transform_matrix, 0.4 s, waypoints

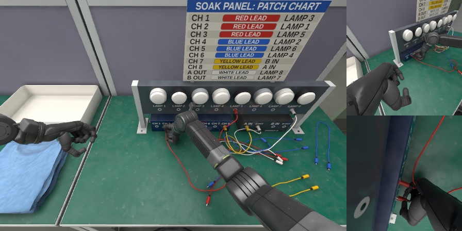R 567 44 838, 44 77 -46, -10 -47 -88, 0, tips 15 36 106, 19 56 108, 6 45 63, -10 43 56, -22 42 51. L 350 275 1029, -21 -46 -86, -95 32 6, 13, tips 17 -27 106, 18 -66 108, 6 -43 75, -10 -40 66, -22 -39 60. Base. Head 0 47. Camera 68 2 1485, 68 0 -73, 0 -100 0
right matrix: 0.893 -0.098 0.440 0.567 -0.432 -0.466 0.772 0.044 0.129 -0.879 -0.459 0.838; gripper: 0.000; thumb: 0.015 0.036 0.106; index: 0.019 0.056 0.108; middle: 0.006 0.045 0.063; ring: -0.010 0.043 0.056; little: -0.022 0.042 0.051
left matrix: -0.246 -0.947 -0.208 0.350 -0.830 0.316 -0.459 0.275 0.500 0.060 -0.864 1.029; gripper: 0.013; thumb: 0.017 -0.027 0.106; index: 0.018 -0.066 0.108; middle: 0.006 -0.043 0.075; ring: -0.010 -0.040 0.066; little: -0.022 -0.039 0.060
base: 0.000 0.000 0.000
head: 0.001 0.821

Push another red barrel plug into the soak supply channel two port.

right matrix: 0.894 -0.093 0.439 0.580 -0.429 -0.466 0.774 0.046 0.133 -0.880 -0.457 0.842; thumb: 0.020 0.056 0.093; index: 0.023 0.036 0.094
left matrix: -0.245 -0.947 -0.210 0.350 -0.830 0.316 -0.459 0.275 0.501 0.062 -0.863 1.028; ring: -0.010 -0.040 0.067; little: -0.020 -0.039 0.059
